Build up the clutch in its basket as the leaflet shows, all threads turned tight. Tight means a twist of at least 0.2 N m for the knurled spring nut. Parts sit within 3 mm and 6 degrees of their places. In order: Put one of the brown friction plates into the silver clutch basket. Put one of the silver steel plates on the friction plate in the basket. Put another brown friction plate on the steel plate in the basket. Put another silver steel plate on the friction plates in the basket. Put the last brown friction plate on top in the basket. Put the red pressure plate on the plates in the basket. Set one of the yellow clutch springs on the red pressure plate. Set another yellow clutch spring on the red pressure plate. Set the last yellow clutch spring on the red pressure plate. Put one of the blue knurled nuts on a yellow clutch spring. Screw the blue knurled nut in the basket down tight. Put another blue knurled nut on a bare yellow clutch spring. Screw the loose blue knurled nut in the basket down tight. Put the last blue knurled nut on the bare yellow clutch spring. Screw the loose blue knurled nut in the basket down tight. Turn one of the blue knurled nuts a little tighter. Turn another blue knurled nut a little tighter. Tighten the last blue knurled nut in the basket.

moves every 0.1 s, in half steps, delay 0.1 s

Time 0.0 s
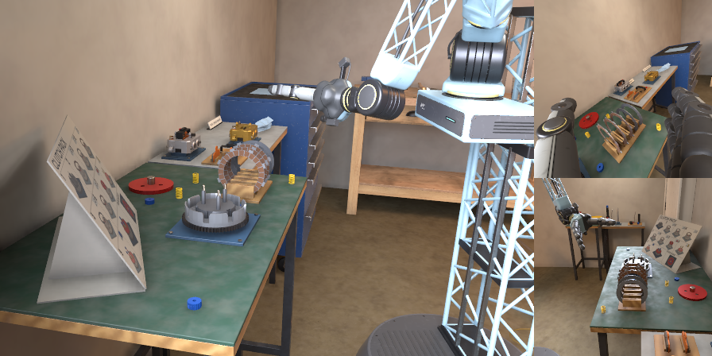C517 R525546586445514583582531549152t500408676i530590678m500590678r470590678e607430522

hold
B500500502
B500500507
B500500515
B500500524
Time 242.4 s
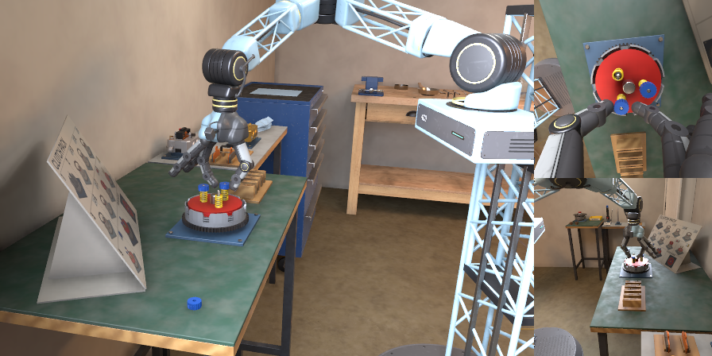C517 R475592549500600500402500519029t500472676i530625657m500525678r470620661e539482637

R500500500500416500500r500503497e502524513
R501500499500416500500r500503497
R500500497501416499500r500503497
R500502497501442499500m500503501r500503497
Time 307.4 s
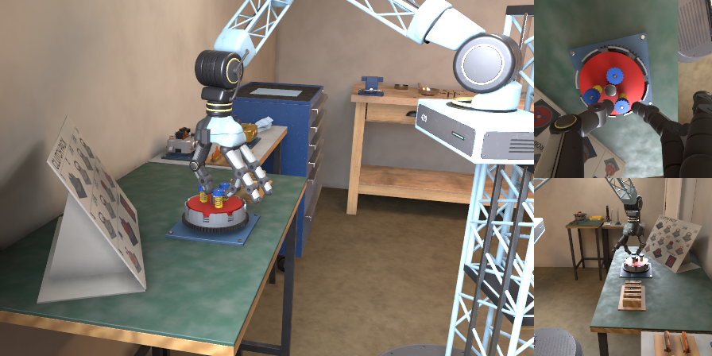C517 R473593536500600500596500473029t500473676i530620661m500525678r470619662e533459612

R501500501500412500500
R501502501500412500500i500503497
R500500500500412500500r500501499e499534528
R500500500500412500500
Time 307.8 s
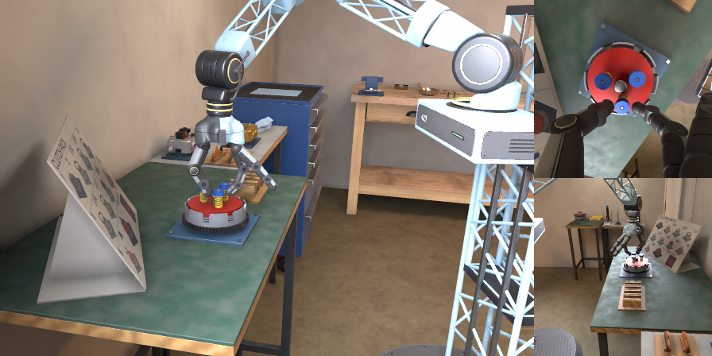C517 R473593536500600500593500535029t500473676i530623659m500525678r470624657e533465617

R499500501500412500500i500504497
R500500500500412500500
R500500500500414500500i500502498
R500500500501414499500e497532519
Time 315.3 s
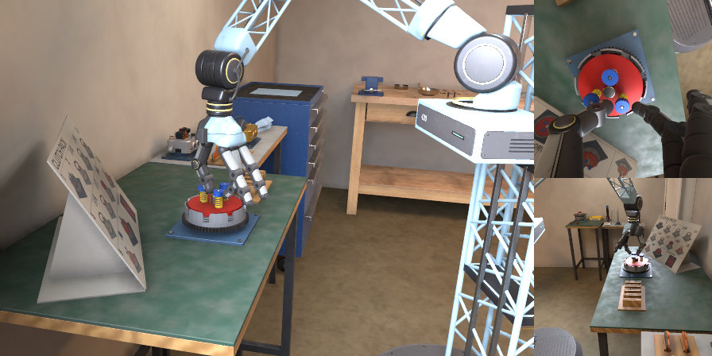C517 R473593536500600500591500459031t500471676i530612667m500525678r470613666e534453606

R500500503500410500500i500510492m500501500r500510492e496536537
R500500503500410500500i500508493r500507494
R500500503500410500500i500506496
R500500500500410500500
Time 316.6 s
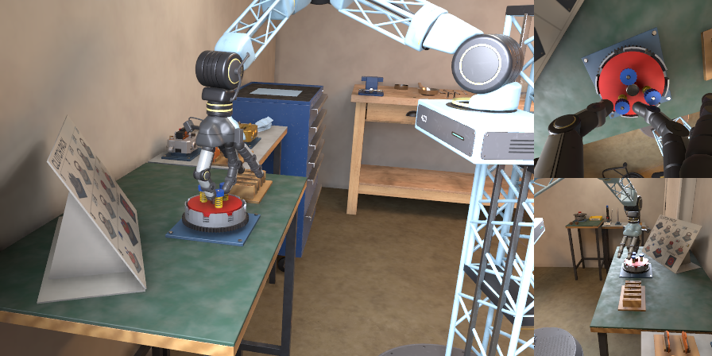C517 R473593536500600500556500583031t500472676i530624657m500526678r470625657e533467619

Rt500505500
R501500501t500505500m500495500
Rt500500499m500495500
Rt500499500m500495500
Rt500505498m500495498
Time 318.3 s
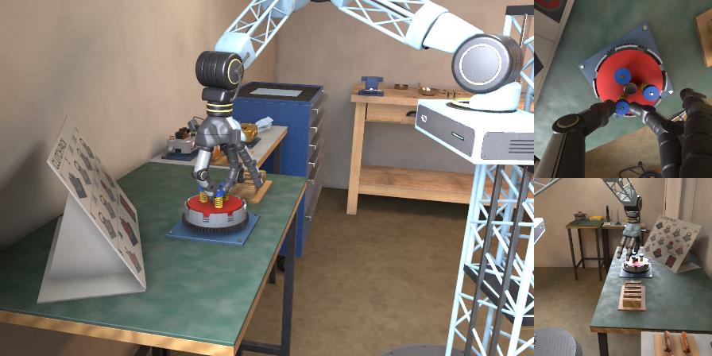C517 R473593536500600500573500568018t500477676i530599675m500518677r470604673e533465617

R503498500500538500500
R501498501500538500500i500498501r500498501
R501498501500536500500
R501498501500536500500e500492494
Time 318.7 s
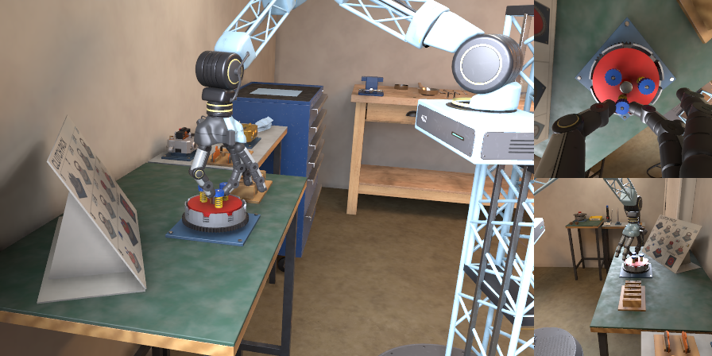C517 R473593536500600500588500547018t500477676i530595676m500518677r470601674e533462615

R501498501500538500500
R501498501500538500500
R503498500500538500500
R503498500500538500500
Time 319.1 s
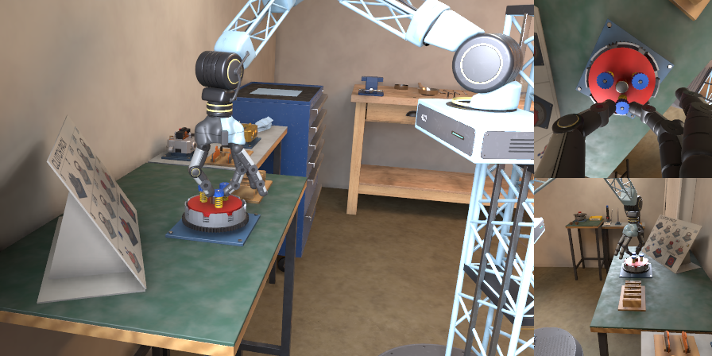C517 R473593536500600500597500523018t500477676i530595676m500518677r470601674e533460613

R501498501500538500500
R503498500500536500500
R503498500500530500500
R501498501500520500500
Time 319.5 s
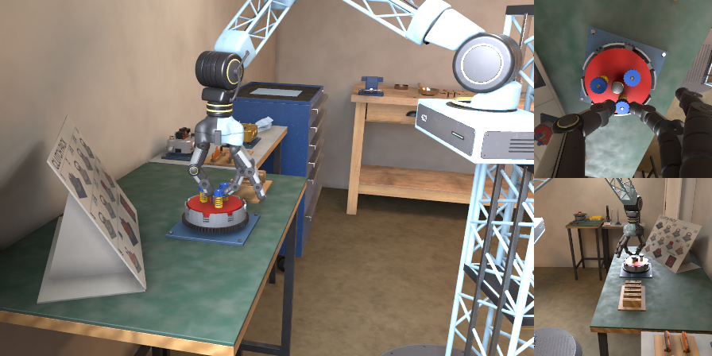C517 R473593536500600500600500499018t500477676i530595676m500518677r470601674e533458611

R501498501500514500500
R501498501500514500500
R503498500500514500500
R503498500500514500500
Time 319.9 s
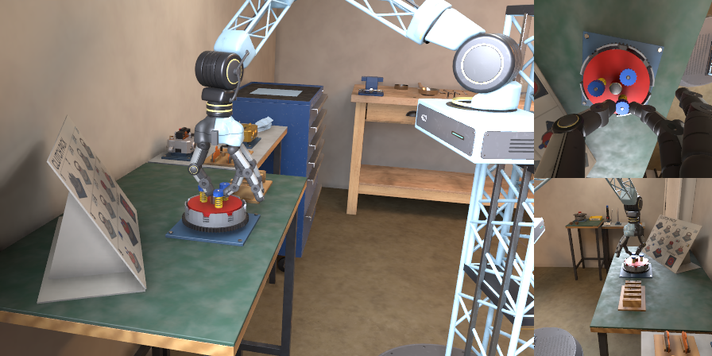C517 R473593536500600500600500490018t500477676i530595676m500518677r470601674e533457610

R503498500500514500500
R503498500500514500500
R503498500500514500500
R503498500500514500500
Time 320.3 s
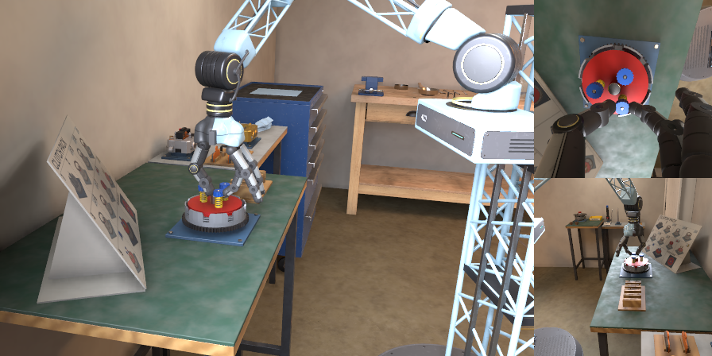C517 R473593536500600500598500481018t500477676i530595676m500518677r470601674e533456609

R503498500500514500500
R503498500500514500500
R500500500500496500500
hold
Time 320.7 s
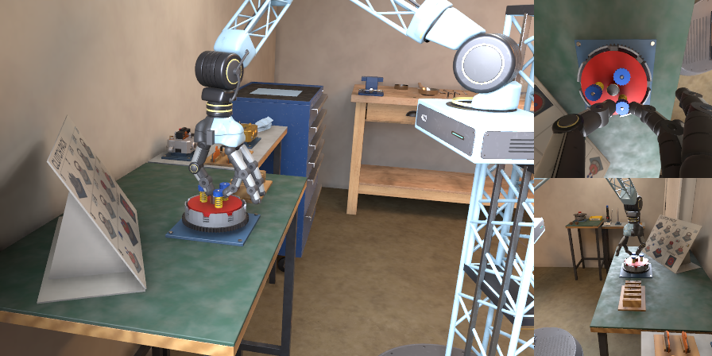C517 R473593536500600500597500477018t500477676i530595676m500518677r470601674e533455608

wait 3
Rt500515494m500478491r500499500
Rt500501500m500498500r500499500
Rt500499500m500501500r500501500
Rr500501500
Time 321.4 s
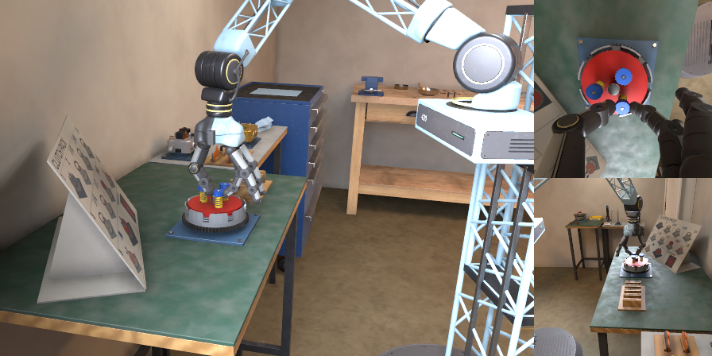C517 R473593536500600500598500479022t500475676i530595676m500521678r470601674e533455608

Rt500500499
Rt500499500m500500499
Rt500496500m500504500
Rt500496500m500504500
hold
Rt500499500i500515492m500502500r500512493
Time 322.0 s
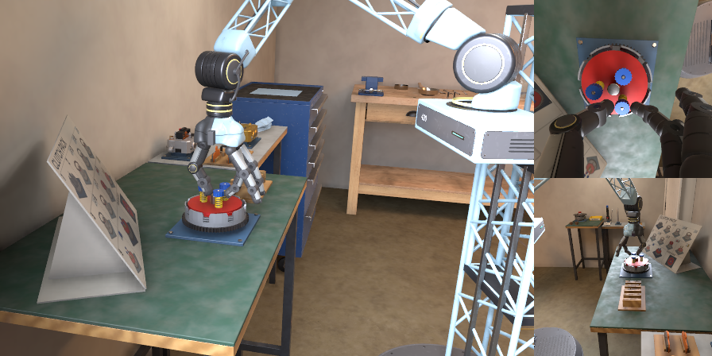C517 R473593536500600500598500479029t500472676i530595676m500524678r470601674e533455608

R500492500i500517491m500502500r500513491
R500480500i500520488r500511492
R499474501500484500500i500516489r500513490
R497476503500450500500i500512491r500515488
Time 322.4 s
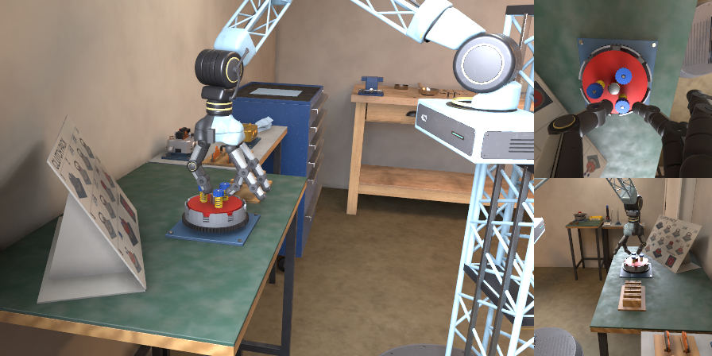C517 R473590536500600500598500480032t500471676i530614666m500526678r470610669e535454609

R493482507500424500500i500507494r500513490
R489488512500414500500r500508493
R487492512500414500500i500503497r500503497
R484496512500416500500e498540536
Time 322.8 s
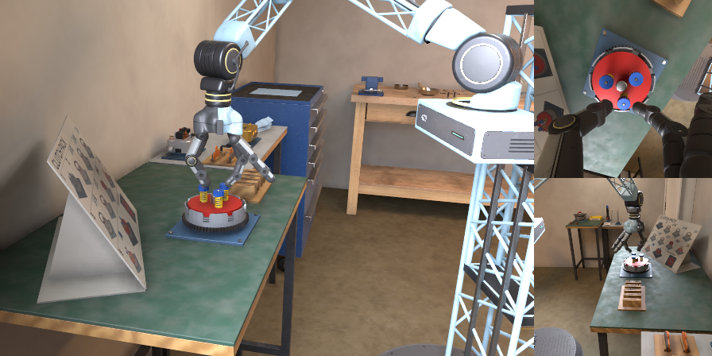C517 R472587538500600500595500532032t500471676i530622660m500526678r470624658e535459615

R481496515500418500500
R483498517500418500500
R483500517500416500500i500504496
R481502515500416500500
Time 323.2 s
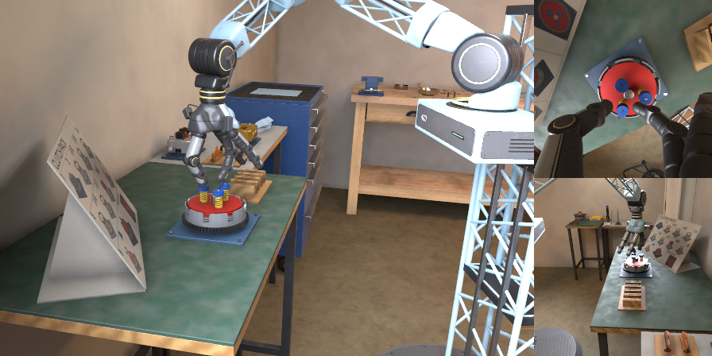C517 R468586541500600500560500580032t500471676i530622659m500526678r470624657e535466622

R481504515500416500500
R484506515500416500500
R488506511500416500500e497540521
R489508509501418501500
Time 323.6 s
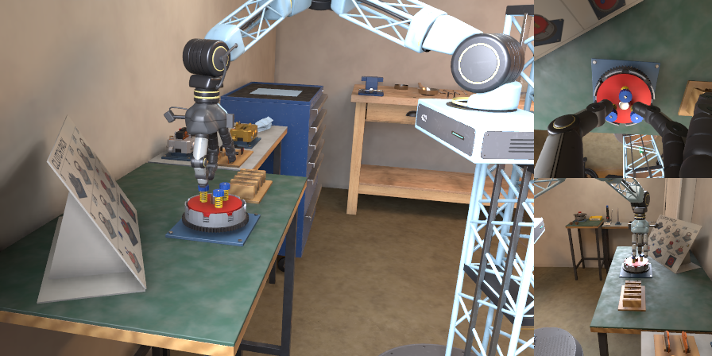C517 R464587544500600499503501600032t500471676i530622659m500526678r470624657e534474626

R493514507501432501500
R496518504500450500500
R499522501500474500500
R500520500
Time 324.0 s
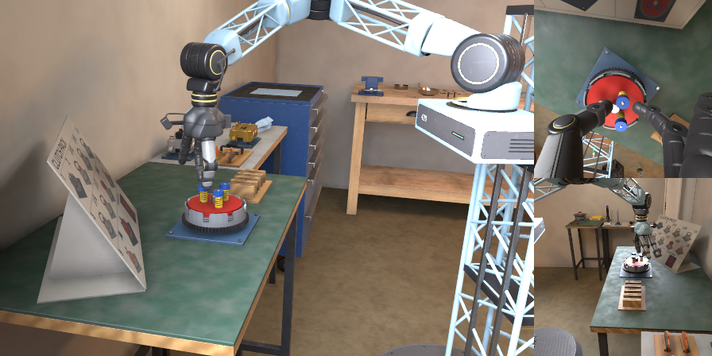C517 R463590545500600500460500592032t500471676i530622659m500526678r470624657e533480628

R501512499
R501504499500500500500
R500500500
hold
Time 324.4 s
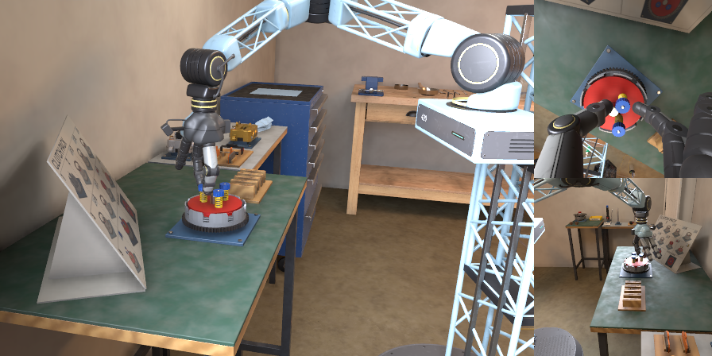C517 R463592545500600500458500591032t500471676i530622659m500526678r470624657e533480628

Rt500502500i500502498m500499500
R499500501t500505500m500496500
hold
R497500500t500505500i500503497m500496500
R497500500500502500500t500499500m500496500
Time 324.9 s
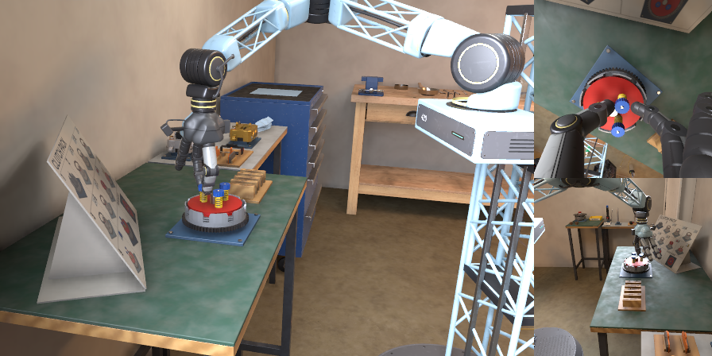C517 R463592545500600500459500591025t500474676i530621660m500523678r470624657e533480628

R499500501500508500500t500499500m500496500
R501500501500516500500m500496500
R500500500500526500500t500507498m500494498r500499501
R500500500500532500500t500518494i500500499m500480491r500494505
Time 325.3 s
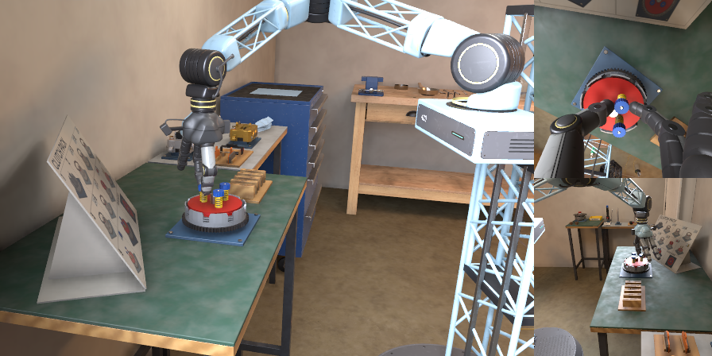C517 R463593545500600500469500595023t500474676i530620661m500520678r470624657e533480627

R500500500500534500500t500526489i500497503m500467483r500493506
R501500501500536500500t500526488i500494505m500464481r500492506
R501498501500536500500t500526488i500494504m500464481r500492506
R501498501500536500500t500526489i500493505r500492506e500494497
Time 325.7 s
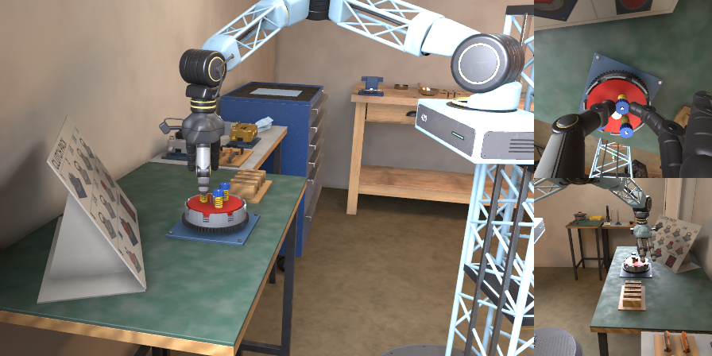C517 R463593545500600500493500600018t500477675i530614666m500518677r470615664e533477626

R501498501500536500500i500495504r500492505
R501498501500536500500i500493504r500492505
R500498500500536500500i500496502r500492505
R501498501500536500500i500499500r500492505
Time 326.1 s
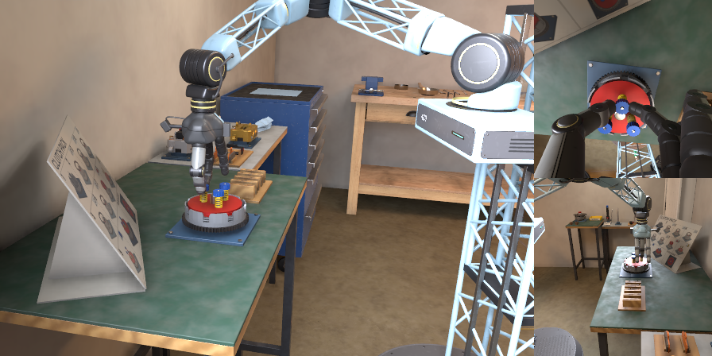C517 R463593545500600500519500598018t500477675i530603673m500519677r470606671e533476625

R501498501500536500500r500492505
R501498501500534500500
R501498501500528500500
R501498501500518500500
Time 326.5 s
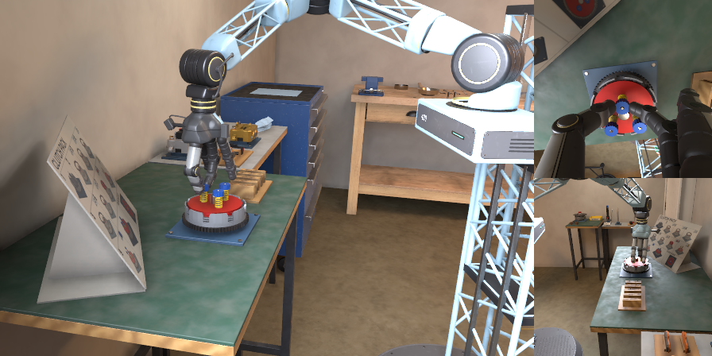C517 R463593545500600500541500591018t500477675i530602674m500518677r470598675e533474624

R501498501500514500500
R500498503500512500500
R500498503500514500500
R501498501500514500500
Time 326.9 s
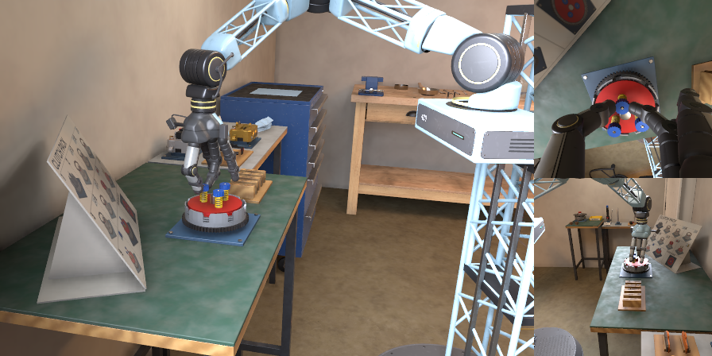C517 R463593545500600500548500588018t500477675i530602674m500518677r470598676e533473623

R501498501499514501500
R501498501499512501500
R500498503500512500500
R499498501500514500500
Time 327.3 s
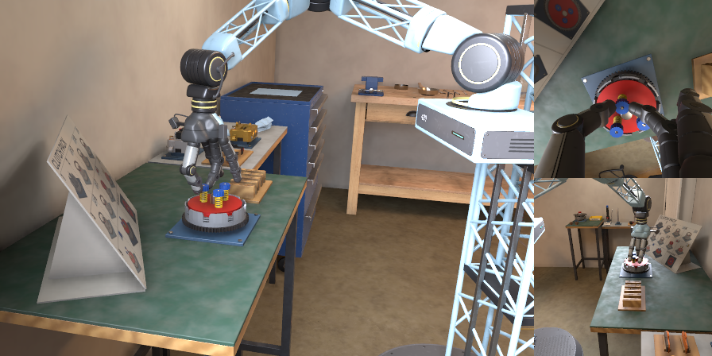C517 R463593545500600500555500583018t500477675i530602674m500518677r470598676e533472623

R500498500500514500500
R501498501500514500500
R501498501500514500500
R501498501500514500500
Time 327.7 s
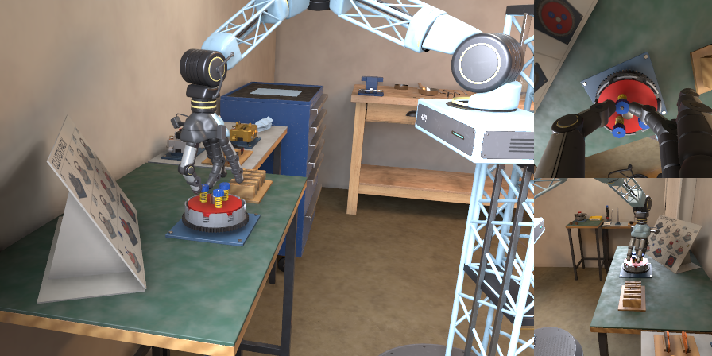C517 R463593545500600500563500578018t500477675i530602674m500518677r470598676e533471622

R500500500500496500500
hold
hold
hold
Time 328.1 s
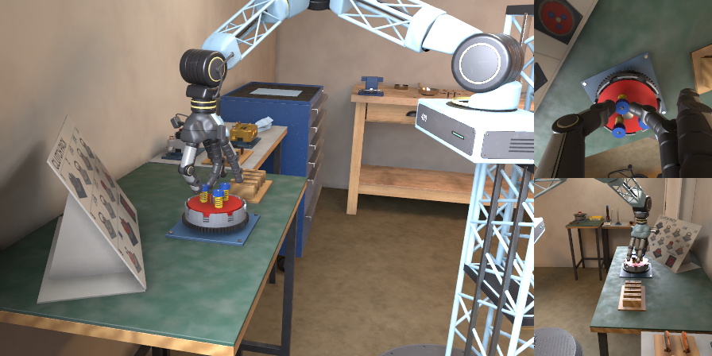C517 R463593545500600500561500579018t500477675i530602674m500518677r470598676e533471622

hold
Rt500515494i500504498m500479491
Rt500501500i500501500m500498500
Rt500499500m500501500
hold
Rt500500499
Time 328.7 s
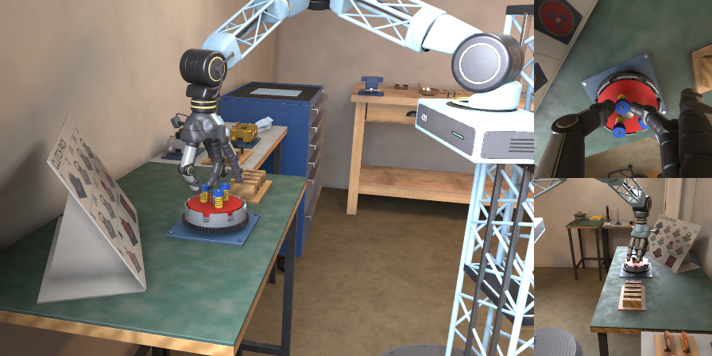C517 R463593545500600500561500579022t500475676i530601675m500520678r470598676e533471622

Rt500499500m500500499
Rt500497500i500506497m500504500r500505497
Rt500497500m500505500
Rr500504498
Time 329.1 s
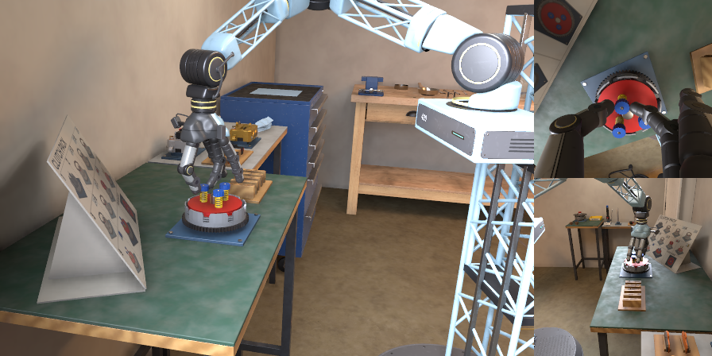C517 R463593545500600500561500579028t500472676i530604673m500524677r470601674e533471622

Rt500499500i500510493r500511494
R500492500i500514490m500501501r500515490
R500480500i500513490r500516488
R506470503500514500500i500511491
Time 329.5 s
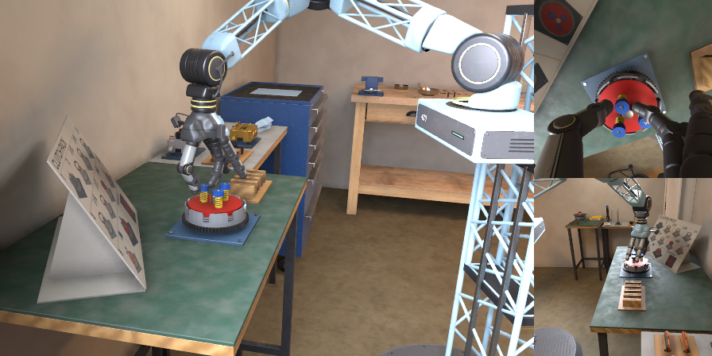C517 R463591545500600500561500579031t500471676i530617664m500526678r470613666e533470622

R517470505500546500500i500507494r500510492
R529478510500570500500i500505496
R538488512500576500500r500508493
R541498515500574500500i500501499r500504496
